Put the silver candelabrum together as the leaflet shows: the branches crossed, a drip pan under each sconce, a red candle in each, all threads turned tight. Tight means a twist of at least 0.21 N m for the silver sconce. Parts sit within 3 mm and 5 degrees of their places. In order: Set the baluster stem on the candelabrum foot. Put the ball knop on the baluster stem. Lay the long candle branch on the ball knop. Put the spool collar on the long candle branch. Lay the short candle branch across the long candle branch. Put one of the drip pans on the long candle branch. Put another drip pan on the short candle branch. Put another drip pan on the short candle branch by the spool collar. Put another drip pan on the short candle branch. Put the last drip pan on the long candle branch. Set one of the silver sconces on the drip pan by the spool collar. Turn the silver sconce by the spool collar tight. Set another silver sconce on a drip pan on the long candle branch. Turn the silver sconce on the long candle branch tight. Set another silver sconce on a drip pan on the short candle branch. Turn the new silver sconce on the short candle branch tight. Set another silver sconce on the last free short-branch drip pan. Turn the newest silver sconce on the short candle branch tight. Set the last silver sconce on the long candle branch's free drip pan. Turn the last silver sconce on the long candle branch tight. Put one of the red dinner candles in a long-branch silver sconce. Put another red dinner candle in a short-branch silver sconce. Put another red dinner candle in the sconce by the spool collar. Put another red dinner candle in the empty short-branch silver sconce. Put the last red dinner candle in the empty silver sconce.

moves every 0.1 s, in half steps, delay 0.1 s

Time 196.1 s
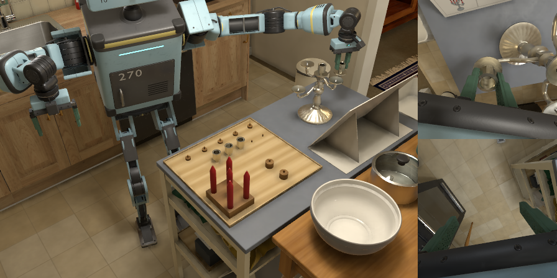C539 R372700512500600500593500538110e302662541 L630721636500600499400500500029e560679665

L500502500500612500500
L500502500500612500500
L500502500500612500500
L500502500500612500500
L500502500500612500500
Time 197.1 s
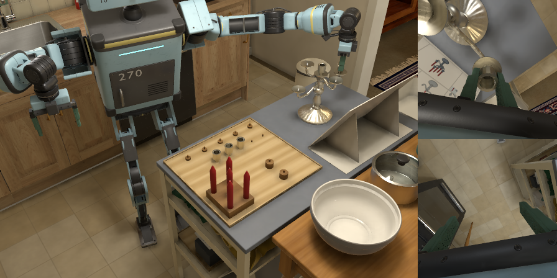C539 R372700512500600500593500538110e302662541 L630721636500600499550501587029e560679665

L500502500500612500500
L500502500500612500500
L500502500500612500500
L500502500500612500500
L500502500500596500500
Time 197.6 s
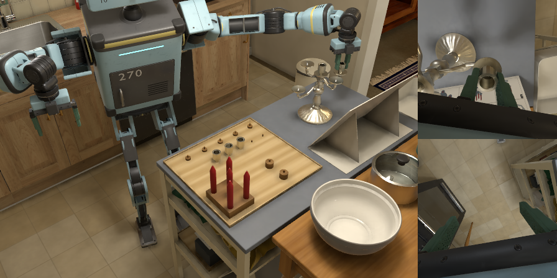C539 R372700512500600500593500538110e302662541 L630721636500600499600500501029e560679665

L500502500500574500500
L500502500500544500500
hold
L500500500500498500500
hold
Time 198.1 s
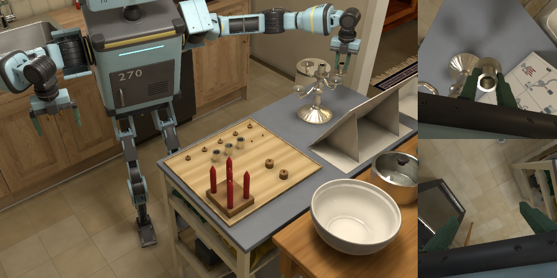C539 R372700512500600500593500538110e302662541 L630721636500600499591500458029e560679665

hold
hold
hold
L500500500500498500517
hold
hold
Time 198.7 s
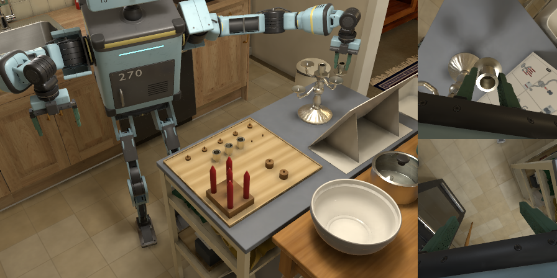C539 R372700512500600500593500538110e302662541 L630721636500600499591500459046e560679665

hold
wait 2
L500476498500498500500
L496448496
L487422487500498500500
L479414477500496500500
